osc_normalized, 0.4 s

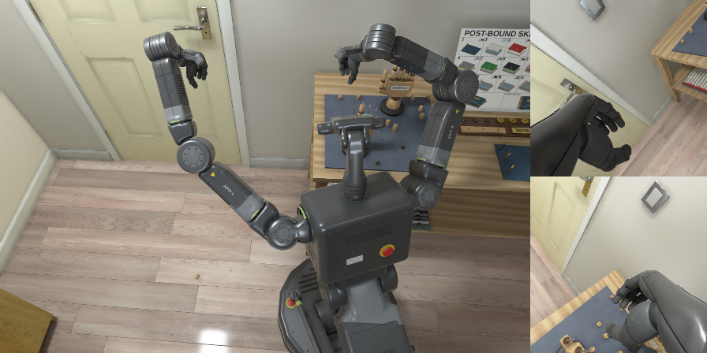R 480 -117 1111, 0 0 -100, 100 0 0, 29, tips 15 25 124, 21 69 126, 4 69 125, -13 69 121, -28 71 109. L 623 341 1103, 0 0 -100, -77 64 0, 28, tips 15 -25 124, 21 -68 125, 4 -69 125, -12 -70 122, -28 -72 109. Base. Camera -348 363 1917, 55 -12 -83, -28 -96 -4

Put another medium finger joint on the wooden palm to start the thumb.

[-0.001, 0.005, 0.001, 0.000, 0.000, 0.000, 0.40, 0.000, 0.000, 0.000, 0.000, 0.000, 0.000, 0.000, 0.000, 0.000, 0.000, 0.000, 0.000, 0.000, 0.000, 0.000, -0.001, 0.005, -0.001, -0.004, 0.001, 0.000, 0.40, 0.000, 0.000, 0.000, 0.000, 0.000, 0.000, 0.000, 0.000, 0.000, 0.000, 0.000, 0.000, 0.000, 0.000, 0.000, 0.327, 0.730, -0.086]
